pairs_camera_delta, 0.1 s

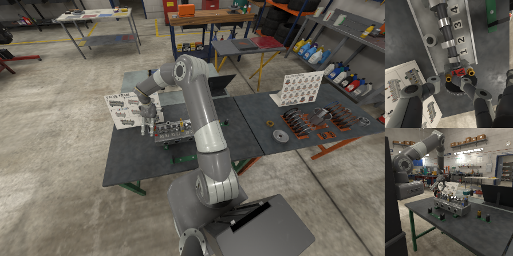R -285 -42 951, -1 60 80, -14 79 -60, 12, tips 0 -19 176, 30 125 157, 0 16 178, -30 125 157. Base. Head -26 55. Camera 960, 0 -58 -82

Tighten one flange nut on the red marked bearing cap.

position x=+0 y=+1 z=+1 rotation rx=+0.0 ry=+0.9 rz=+1.2 grip=-6 thumb thumb_x=+0 thumb_y=-1 thumb_z=+0 index index_x=+0 index_y=+0 index_z=+1 middle middle_x=+0 middle_y=-5 middle_z=+0 ring ring_x=+0 ring_y=+0 ring_z=+0 | base forward=+0 left=+0 turn_left=+0.0 | head pan=+0.1 tilt=+0.0
